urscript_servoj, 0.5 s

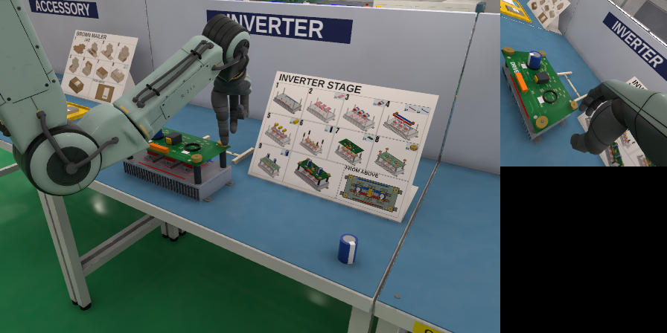R joints 3 4 115 25 -90 -37, 541 75 176, 0 1 -100, 76 65 0, 52, tips 20 20 148, 31 92 150, 8 91 149, -13 48 80. Torso joints 763. Base. Camera -3 -554 517, 62 63 -46, 71 -70 0
servoj([0.0573, 0.0662, 2.0047, 0.4385, -1.5778, -0.6522])
rq_move(140)
set_thumb([0.020, 0.020, 0.148])
set_index([0.031, 0.092, 0.150])
set_middle([0.008, 0.091, 0.149])
set_ring([-0.013, 0.048, 0.080])
set_torso([0.763])
set_base([0.000, 0.000, 0.0000])

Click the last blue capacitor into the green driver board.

servoj([0.3533, 0.1603, 1.8061, 0.6247, -1.7211, -1.1047])
set_index([0.031, 0.091, 0.150])
set_ring([-0.013, 0.048, 0.079])
set_base([0.000, 0.000, -0.0002])
